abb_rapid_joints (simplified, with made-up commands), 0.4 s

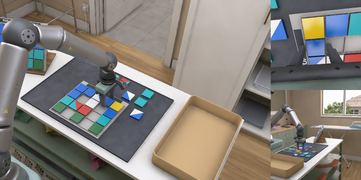R joints -20 40 -35 100 30 49 62, 568 -48 892, 0 0 -100, -100 1 0, 54. Torso joints 509. Base. Camera -135 -557 1818, 63 33 -70, 53 -85 7
MoveAbsJ [-20.4,40.4,-35.2,100.4,30.0,48.7,61.9], v10, fine, tool0;
g_MoveTo 54.2;
Set_torso [508.5];
Set_base [0.0,0.0,0.0];

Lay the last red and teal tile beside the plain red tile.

MoveAbsJ [-20.5,40.4,-35.8,97.0,29.0,51.9,63.4], v60, fine, tool0;
Set_base [0.0,0.2,0.0];
